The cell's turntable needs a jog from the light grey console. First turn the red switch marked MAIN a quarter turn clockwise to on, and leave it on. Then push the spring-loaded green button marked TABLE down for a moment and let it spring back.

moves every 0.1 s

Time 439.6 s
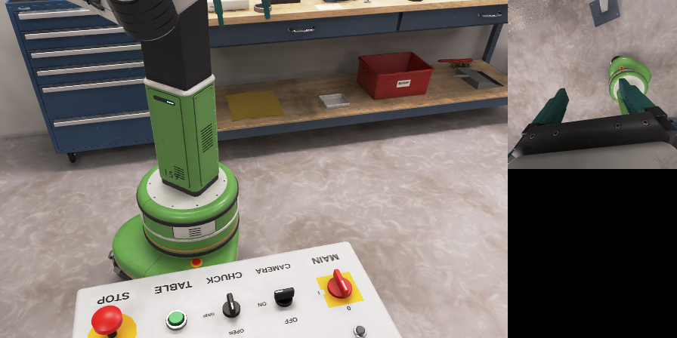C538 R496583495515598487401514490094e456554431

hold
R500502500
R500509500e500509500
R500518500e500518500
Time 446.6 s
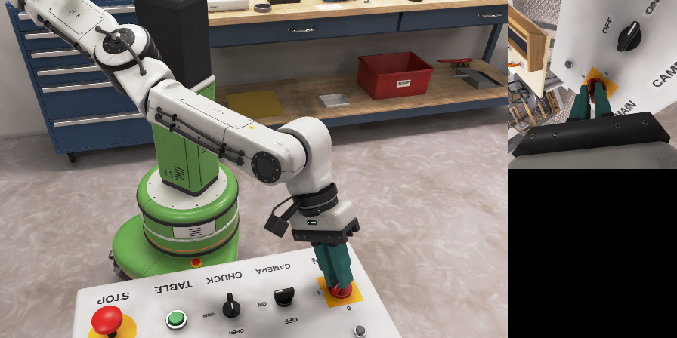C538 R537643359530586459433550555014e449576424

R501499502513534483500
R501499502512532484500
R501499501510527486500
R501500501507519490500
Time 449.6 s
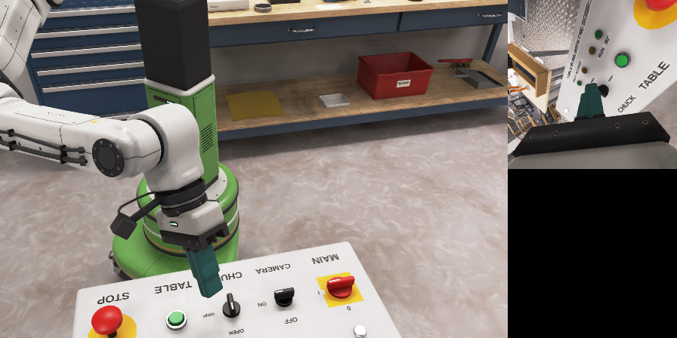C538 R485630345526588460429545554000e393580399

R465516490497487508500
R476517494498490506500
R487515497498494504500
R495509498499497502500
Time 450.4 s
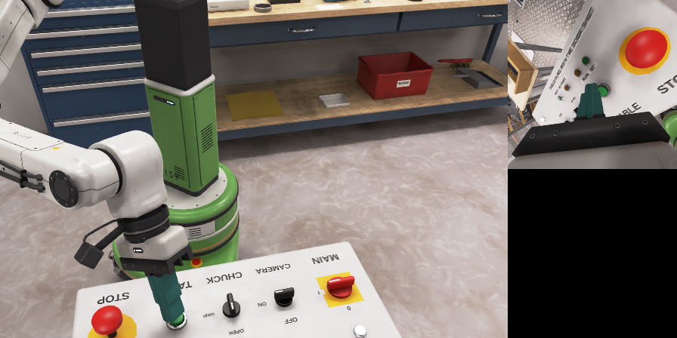C538 R473638341523589461417539540000e385583400

R500499500
hold
R500498500
hold
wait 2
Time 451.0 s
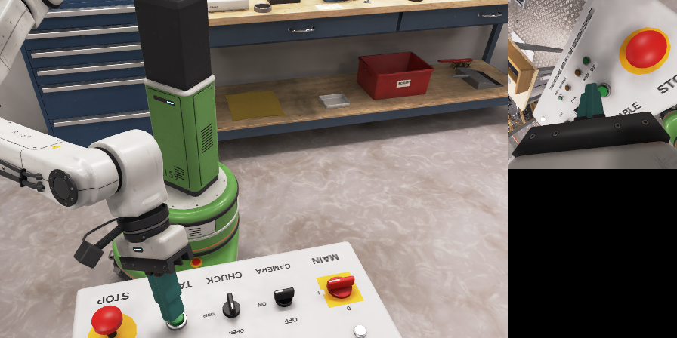C538 R473638341523589461417539540000e385583400

R500505500
R499510500
R499514500
R500513500
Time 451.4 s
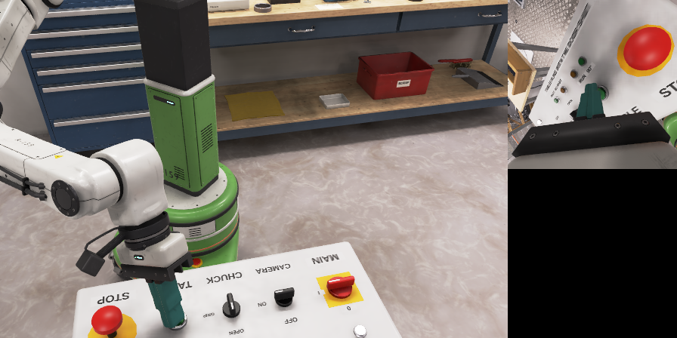C538 R473643341523589461417539540000e385585400

R500510500
R500506500
R500505500
hold
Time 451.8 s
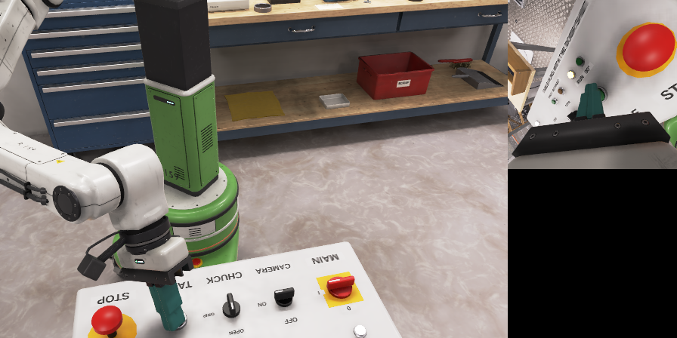C538 R473644341524589460417540540000e385586401

hold
hold
hold
hold
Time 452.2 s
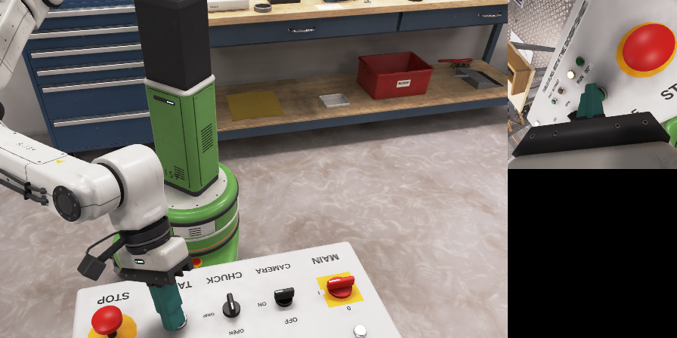C538 R473644341524589461417540540000e385586401

hold
hold
R500497501
R499488502500500500540
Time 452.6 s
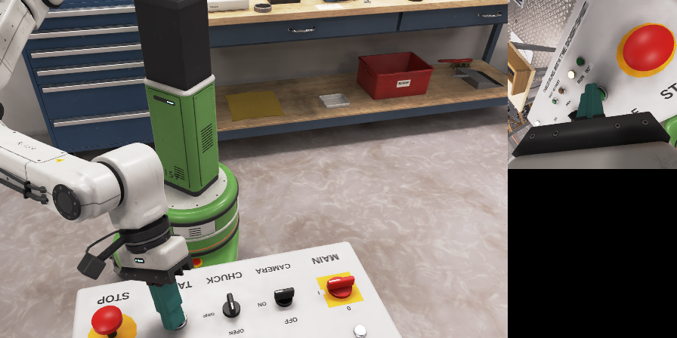C538 R473643341524589460417540540000e385586401

R497472505500500500540
R495459509500500500540
R493452513500500500540
R491453516500500500540
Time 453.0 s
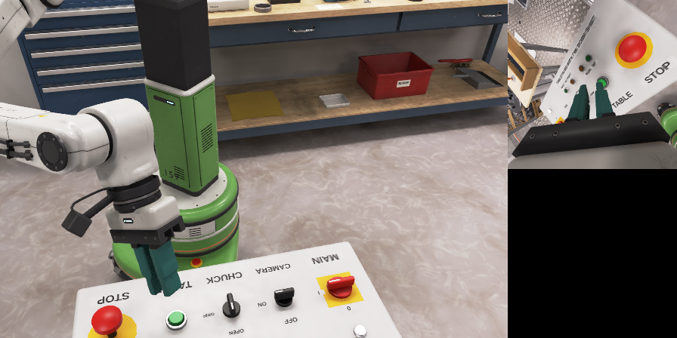C538 R470626345524589460417540540021e380579399

R490458517500500500540
R490465516501500500540
R493475512501500500540
R496484507500500500540
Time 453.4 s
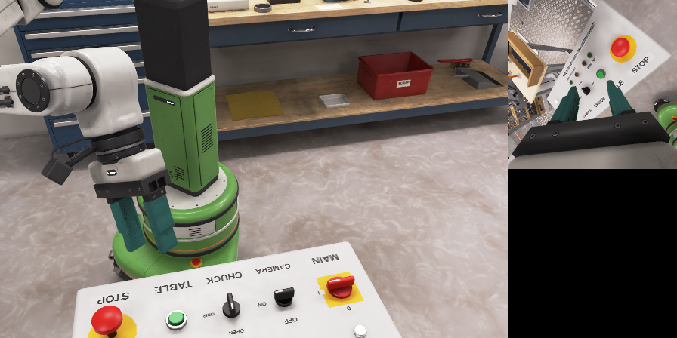C538 R467612351524589460417540540057e374571398

R499493504500500500540
R499498502500500501533
hold
hold
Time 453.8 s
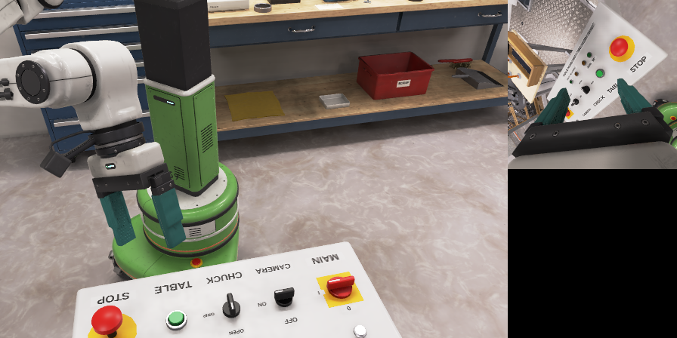C538 R466611352523589460417539540093e374570398

hold
hold
hold
hold
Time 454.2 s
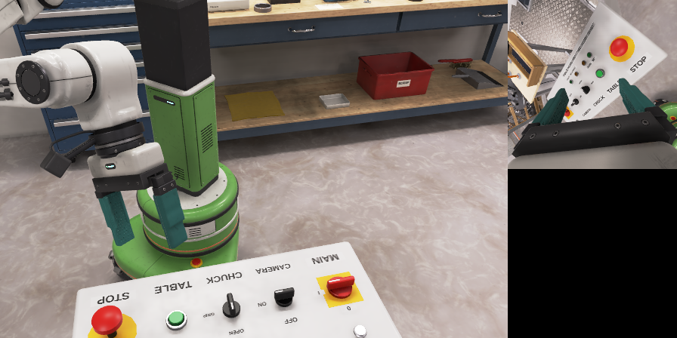C538 R466611352523589460417539540094e374570398

hold
hold
hold
hold
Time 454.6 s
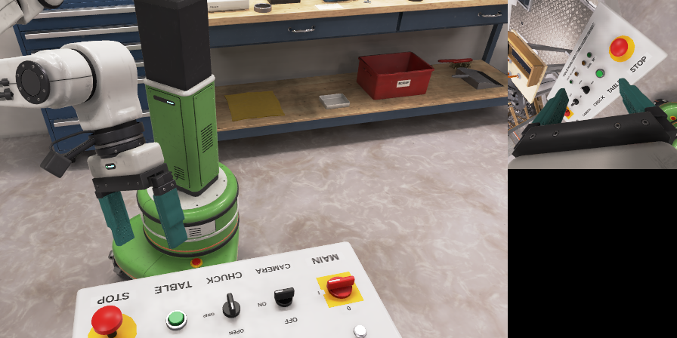C538 R466611352523589460417539540094e374570398

done
